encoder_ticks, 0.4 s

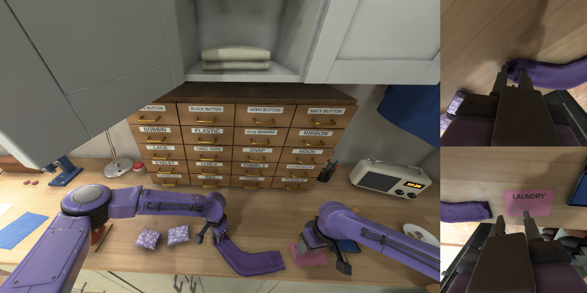R joints 69 95 92 137 -73 -88 60, 324 -319 854, -1 7 -100, 15 -99 -7, 41. L joints 86 20 70 101 -72 -80 56, 403 0 795, -5 -5 -100, -76 -65 7, 27. Torso joints 732. Base. Head -2 37. Camera 135 -3 1463, 80 -3 -60, -4 -100 0
2833,3132,3099,3612,1214,1050,2730,41,3031,2272,2846,3202,1232,1137,2686,27,732,0,0,2048,2025,2469

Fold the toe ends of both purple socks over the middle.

2834,3130,3100,3610,1217,1047,2731,41,3018,2265,2847,3201,1239,1152,2679,8,732,0,0,2048,2025,2467
